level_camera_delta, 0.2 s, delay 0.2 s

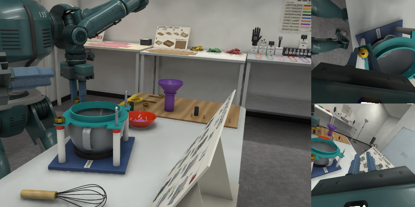R -216 131 579, 79 1 61, 44 -71 -55, 20. L -247 285 946, 1 100 1, 83 -1 -56, 28. Base. Camera 439, 1 29 96, 100 -4 0

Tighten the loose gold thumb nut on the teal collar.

R500500500 L499501500501610502472 B500500500
